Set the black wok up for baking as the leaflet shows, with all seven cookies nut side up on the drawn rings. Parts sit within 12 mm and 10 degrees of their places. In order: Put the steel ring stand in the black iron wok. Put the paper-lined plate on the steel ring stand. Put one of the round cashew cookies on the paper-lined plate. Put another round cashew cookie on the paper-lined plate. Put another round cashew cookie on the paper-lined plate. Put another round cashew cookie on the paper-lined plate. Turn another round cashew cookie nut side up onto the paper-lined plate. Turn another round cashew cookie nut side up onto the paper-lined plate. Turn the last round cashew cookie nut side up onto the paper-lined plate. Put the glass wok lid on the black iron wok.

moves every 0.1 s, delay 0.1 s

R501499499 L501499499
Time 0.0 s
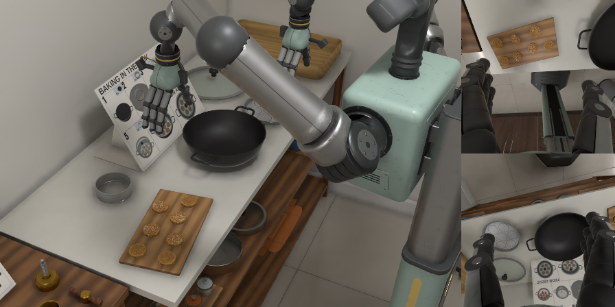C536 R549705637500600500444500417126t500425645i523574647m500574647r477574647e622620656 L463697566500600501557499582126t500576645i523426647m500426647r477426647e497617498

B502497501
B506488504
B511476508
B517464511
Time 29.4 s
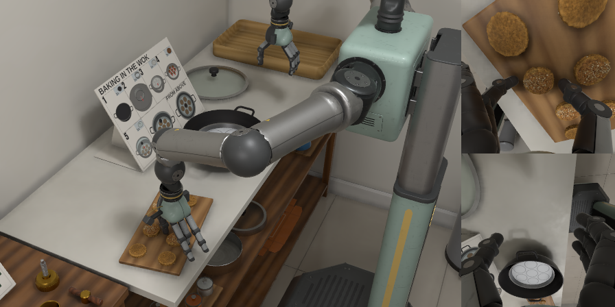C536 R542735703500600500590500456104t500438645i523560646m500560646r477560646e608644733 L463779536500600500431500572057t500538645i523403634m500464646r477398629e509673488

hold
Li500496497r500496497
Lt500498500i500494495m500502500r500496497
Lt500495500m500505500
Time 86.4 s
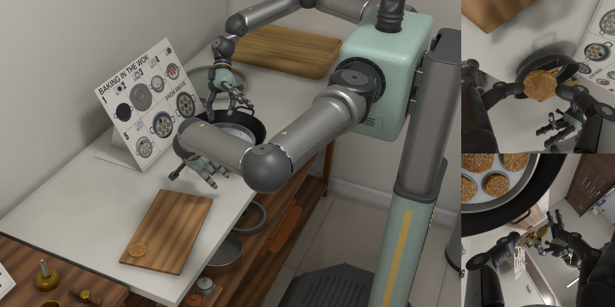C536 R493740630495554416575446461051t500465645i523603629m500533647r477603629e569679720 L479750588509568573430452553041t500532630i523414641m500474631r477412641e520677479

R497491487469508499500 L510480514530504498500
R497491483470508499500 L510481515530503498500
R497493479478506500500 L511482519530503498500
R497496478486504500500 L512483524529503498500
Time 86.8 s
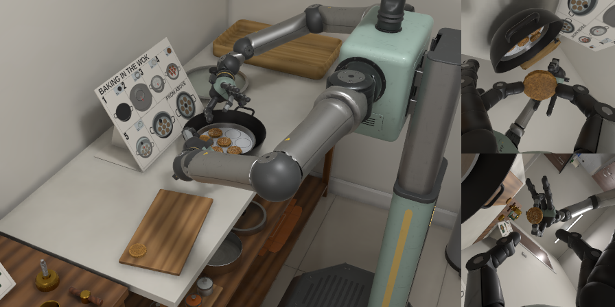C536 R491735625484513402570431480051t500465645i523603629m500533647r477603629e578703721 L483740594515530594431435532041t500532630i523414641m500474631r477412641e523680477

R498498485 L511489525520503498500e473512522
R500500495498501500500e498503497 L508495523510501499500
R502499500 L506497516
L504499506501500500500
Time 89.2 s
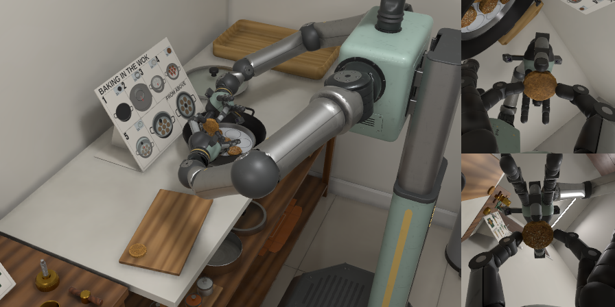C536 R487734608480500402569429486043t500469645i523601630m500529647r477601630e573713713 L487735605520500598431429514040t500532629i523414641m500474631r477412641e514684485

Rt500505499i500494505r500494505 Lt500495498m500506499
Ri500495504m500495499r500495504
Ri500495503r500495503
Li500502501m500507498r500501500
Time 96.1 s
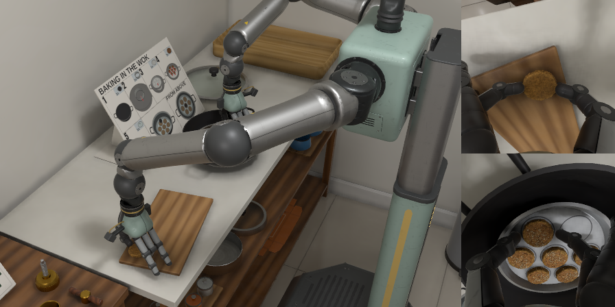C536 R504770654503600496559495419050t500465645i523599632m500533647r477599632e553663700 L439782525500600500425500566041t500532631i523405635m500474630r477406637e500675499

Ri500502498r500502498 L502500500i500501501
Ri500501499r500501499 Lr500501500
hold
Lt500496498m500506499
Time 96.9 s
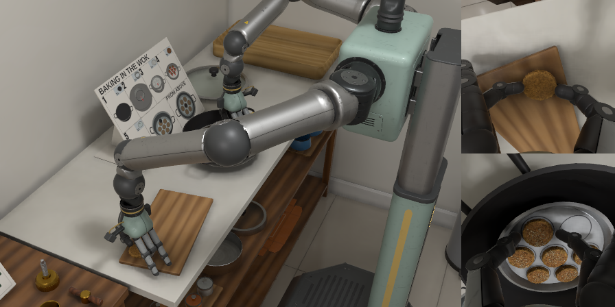C536 R504769654503600496559495419050t500465645i523602629m500533647r477602629e553663700 L439782525501600500425501566040t500531629i523407637m500474631r477408638e500675500

R500461498496500501500 L501483501501500501500
R499453494490500502500 L503473503502500501500
R497460489481501503500 L509465511507501500500t500495498i500501501m500508498r500497498
R495473484473501505500e525510533 L515461520512502499500i500502502r500498499
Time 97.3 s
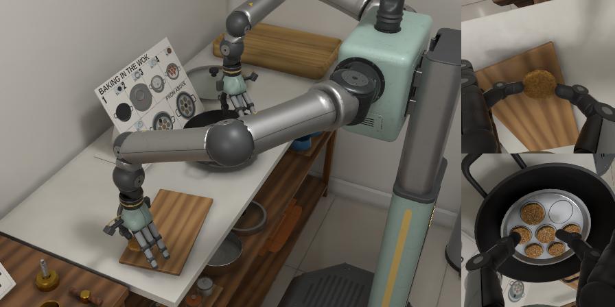C536 R503752651501599485559487420050t500465645i523602629m500533647r477602629e557656704 L440774526500600503425498566040t500531629i523407637m500474631r477412640e502673497

R493483483470501506500 L520467528518502499500
R492487482469501506500 L524476535523503499500i500503502r500499499
R492490481469501506500 L526481537524503498500
R492490480468501506500 L526482538525503498500
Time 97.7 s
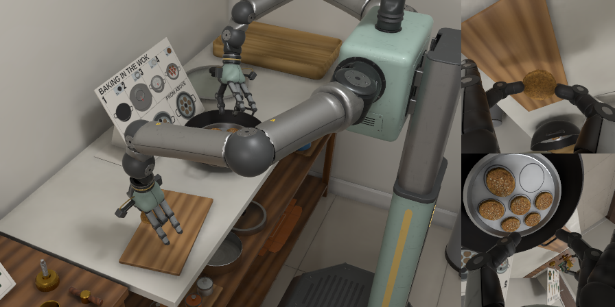C536 R499744643492583445560459431050t500465645i523602629m500533647r477602629e569664719 L448761540502595530428480566040t500531629i523412640m500474631r477411640e511672487

R493490481468501506500 L526483538526503498500r500503502
R493491481468502506500 L527483539526504498500r500504503
R493491480469502506500 L527483539526504498500
R493491480469502506500 L526483539525503498500t500496499r500501500
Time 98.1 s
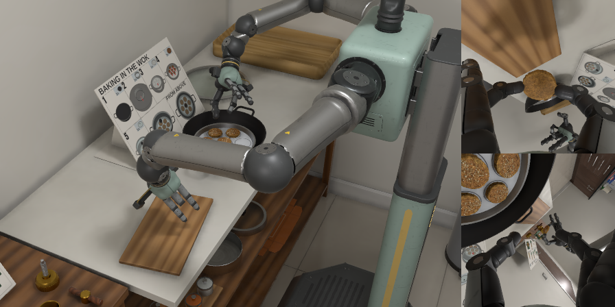C536 R495739634485548414563437454050t500465645i523602629m500533647r477602629e577683726 L460753557507578563430459559040t500531629i523413641m500474631r477413641e520675479

R491491477469502507500 L526483539526503498500r500498498
R491492475470502506500 L526483540526503498500
R493495473478501504500 L527484540526503498500
R495498475488501503500 L527484540526503498500
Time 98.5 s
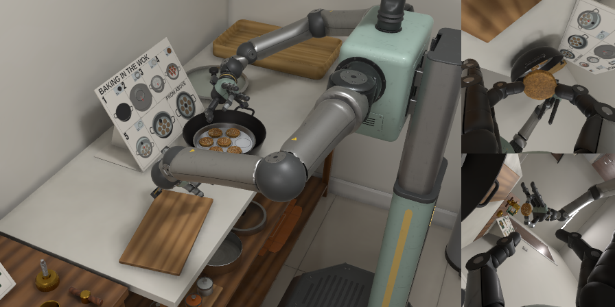C536 R491735624481507402568429482050t500465645i523602629m500533647r477602629e580704722 L470745575512550586431442543040t500532629i523413641m500474631r477417643e526678475

R498498484 L526484540526503498500
L527484541526503498500
R501500500499500500500 L525485541523502499500
L523488541520502499500
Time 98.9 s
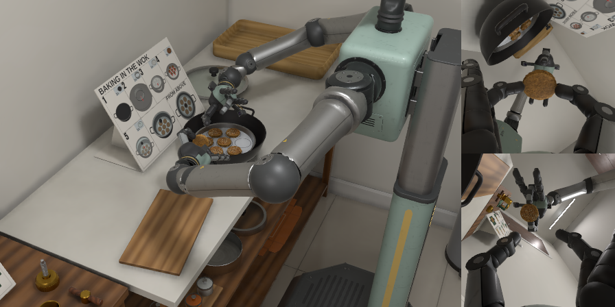C536 R489734618480500402570430486050t500465645i523602629m500533647r477602629e578711717 L481738592518515597431431524040t500532629i523413641m500474631r477417643e523680477

L517493534512501499500
R502499500 L511497526506500499500
L505499514
hold
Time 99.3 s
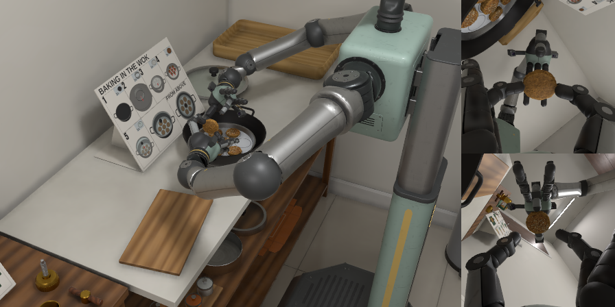C536 R489734618481500402569429486050t500465645i523602629m500533647r477602629e578711717 L487735605520500598430430514040t500532629i523413641m500474631r477417643e515685483

hold
hold
R499499488t500498500m500502500
R497499477t500495500m500505500e488501490
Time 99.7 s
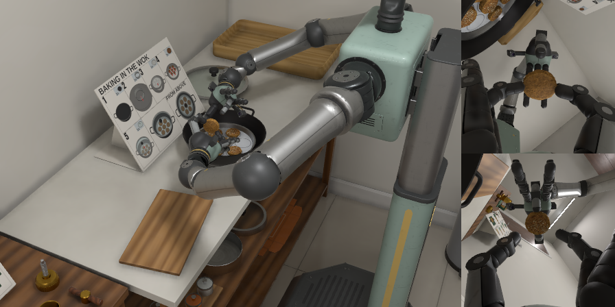C536 R489734618480500402569429486050t500465645i523602629m500533647r477602629e578711717 L487735606519500598430430514040t500532629i523413641m500474631r477417643e514685484

R497499475t500494500m500506500 Le496498503
R497499481m500504500
R500499490
hold
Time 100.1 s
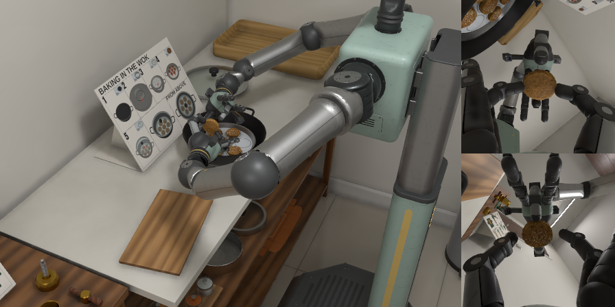C536 R487734608481500402569429487060t500460645i523602629m500538647r477602629e573712713 L487735605519500598430429514040t500532629i523413641m500474631r477417643e514684485

hold
Lm500508497
Rt500502500m500498500
Rt500505500m500495500
Rt500509500m500491500
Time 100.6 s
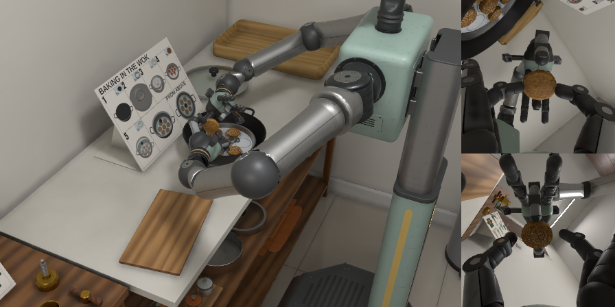C536 R488734608481500402569429486060t500460645i523602629m500538647r477602629e573713713 L487735606519500598430430514040t500532629i523413641m500475631r477417643e514684485

Rt500511500m500489500
Rt500508500m500493500
Rt500504500i500498502m500494499r500498502
Ri500494505r500494505
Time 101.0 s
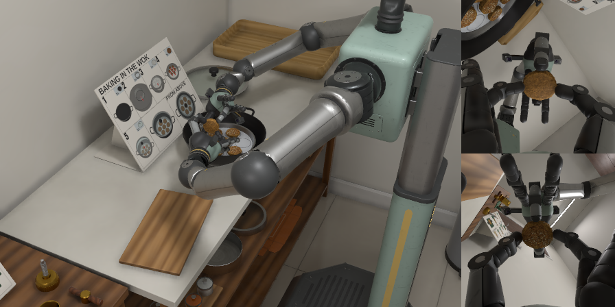C536 R488734608480500402569429486043t500468645i523602629m500529647r477602629e573713713 L487735606519500598430430514040t500532629i523413641m500475631r477417643e514684485

Rt500504499m500494498
Ri500495504m500495499r500495504
Ri500495504r500495504
Ri500495504r500495504
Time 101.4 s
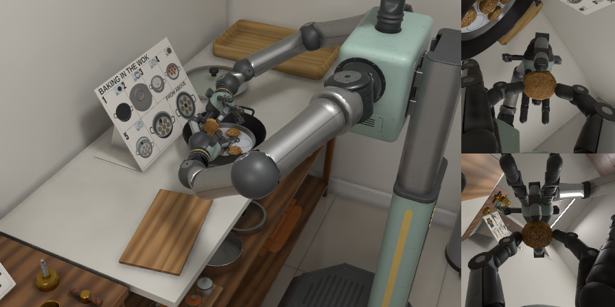C536 R488734608480500402569429486042t500468645i523596634m500528646r477596634e573713713 L487735606519500598430430514040t500532629i523413641m500475631r477417643e514684485

hold
hold
Ri500500499r500500499 Lt500498499i500499499m500505498r500497498
Lt500500499i500499500m500501500r500499500
Ri500500499r500499500 Lt500501500m500499500
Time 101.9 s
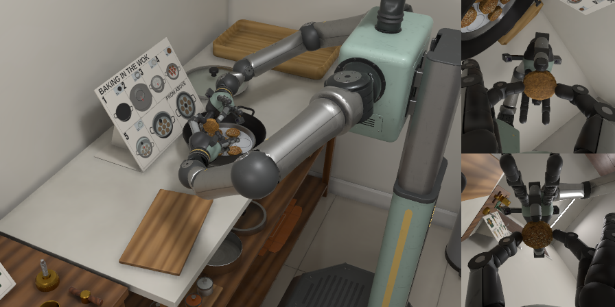C536 R488734608481500402569429486042t500468645i523592638m500528646r477592638e573713713 L487735606519500598430430514040t500532629i523413642m500474631r477417644e514684485

Ri500499501r500499501 Lt500501500i500499499
Lt500501500m500499500
Lt500502500m500498500
Lt500505503i500496498m500493500r500496497
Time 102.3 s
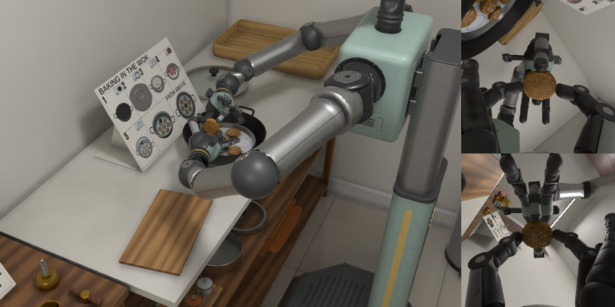C536 R488734608481500402569429486042t500468645i523592637m500528646r477591638e573713713 L487735605519500598430430514042t500533629i523414641m500473632r477416643e514684485

Lt500507507i500490493m500490504r500489493
Li500489492m500492505r500486490
Lt500502503i500491493r500487490
Li500492494r500491493
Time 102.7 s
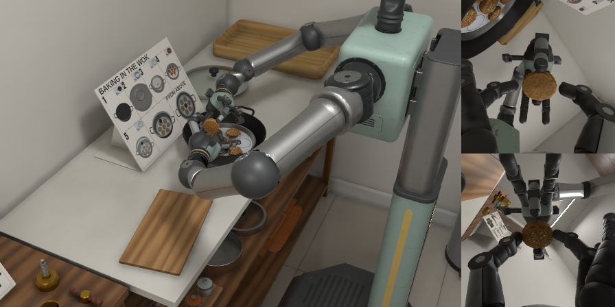C536 R488734608481500402569429486042t500468645i523591638m500528647r477591638e573713713 L487735606519500598430430514057t500539634i523406636m500464635r477408638e514684485

Lt500499500r500494495
R503500507502501499500 L500498494499500500500i500497497
R507500519505503497500 L498498483498500500500i500498498
R513501526510506493500 L496498474491498500500i500497497r500499499
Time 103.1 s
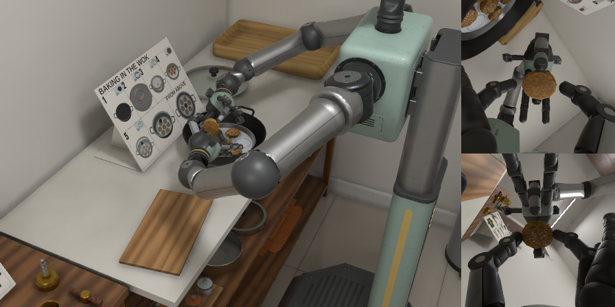C536 R488734609480501402569429485042t500468645i523591638m500528647r477591638e574712714 L487735604519500598430430514058t500539636i523400631m500463637r477398630e514684484

R517502524517509487500 L495497470481495500500
R518502520522510484500 L495496472475494499500
R517503518523511483500 L496497476473494498500i500496496r500498498
R515504517523511483500 L495498481472494498500
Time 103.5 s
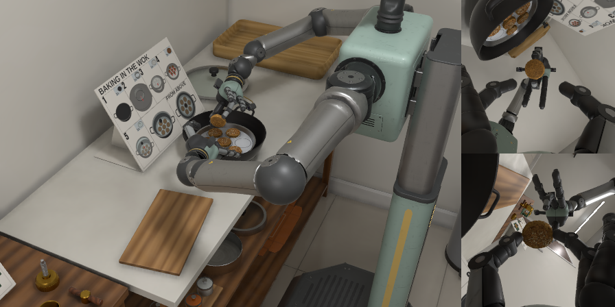C536 R494736619471528408553425461042t500469645i523591638m500528647r477591638e582702724 L484734592513523596428435525058t500538635i523400632m500463637r477399631e528680474

R514505517524511483500e491461504 L494499484471493498500
R515504516524512483500e484458498 L494499485471493498500
R516504516524512483500 L495498485471493498500
R516504516524512482500 L496497486470493499500
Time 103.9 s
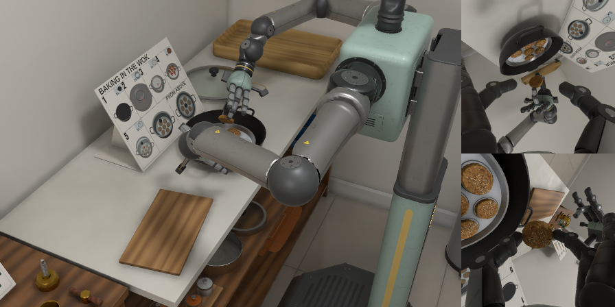C536 R500739627468564430524434429042t500469645i523591638m500528647r477591638e580686727 L481735584505560580423451541058t500538635i523400631m500463637r477399631e531677472

R514505516524511482500 L495497487471493499500
R514507516524511482500 L494498487471493498500
R514509515524512483500e465466465 L494498487471493498500
R514515514522511484500e467464461 L495498489472494498500e459476539
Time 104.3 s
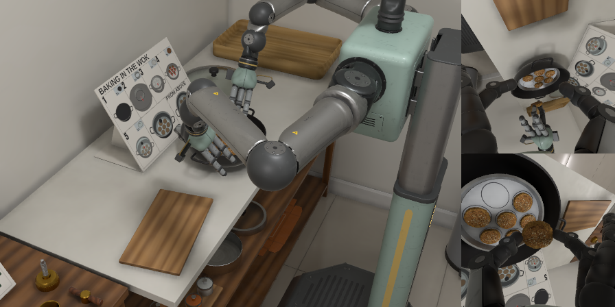C536 R506742634479590462495460408042t500469645i523591638m500528647r477591638e568671719 L478735577500587549417473549058t500538635i523400631m500463637r477399631e519673480

R513523512519509486500e470468459 L496498491475494498500e465471540
R511528510516508488500e475477461 L498499492478494498500e473463538
R507528506510505493500e482489471 L498499493481495499500e480461537
R503525502504502497500e490502485 L498498494485497500500e486467531
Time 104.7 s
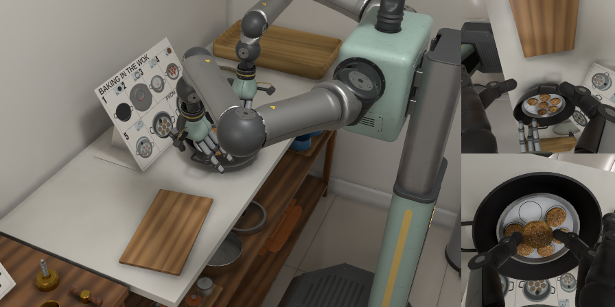C536 R511752640496600492476491403042t500469645i523591638m500528647r477591638e556658703 L476735571500599514412493547058t500538635i523400631m500463637r477399631e505661495

R502515501e495506495 L500499497491498500500e492481520
L501499499
hold
R502499499
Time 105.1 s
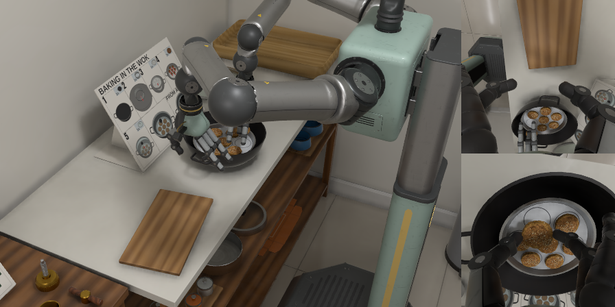C536 R512759641499600495474495404042t500469645i523591638m500528647r477591638e553659699 L475735569500600500410500544058t500538635i523400631m500463637r477399631e502652502

hold
hold
R502508501
R502516500
